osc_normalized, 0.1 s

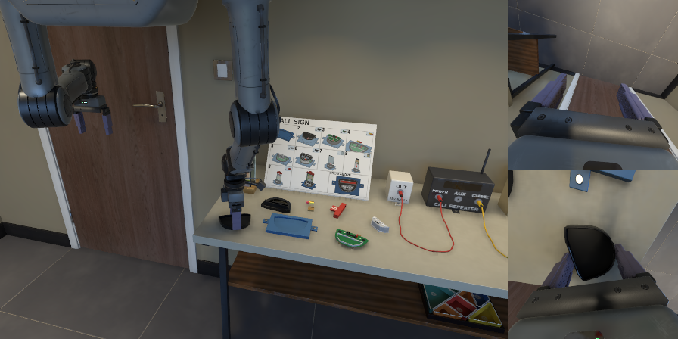R 289 -147 780, 0 0 -100, -92 -39 0, 77. L 340 391 1032, 0 0 -100, -9 100 0, 94. Base. Camera -613 -436 1416, 88 22 -43, 25 -97 1

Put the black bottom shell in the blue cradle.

[0.006, -0.040, 0.046, 0.000, -0.001, -0.048, -0.48, 0.000, 0.000, 0.000, 0.000, 0.000, 0.000, -1.00, 0.000, 0.000, 0.000]
